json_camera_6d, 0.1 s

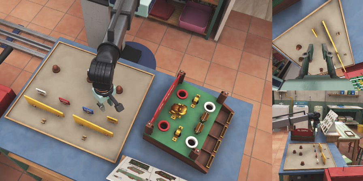R -119 56 1082, -3 50 86, -76 55 -35, 28. Base. Camera 1147, 4 -50 -86
{"arm": {"position": [-0.119, 0.056, 1.082], "rotation": [0.655, 0.664, -0.361, -0.755, 0.554, -0.351], "gripper": 0.028}, "base": [0.000, 0.000, 0.000]}

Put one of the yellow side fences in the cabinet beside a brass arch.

{"arm": {"position": [-0.182, 0.083, 1.099], "rotation": [0.860, 0.458, -0.225, -0.508, 0.733, -0.452], "gripper": 0.028}, "base": [0.000, 0.000, 0.000]}
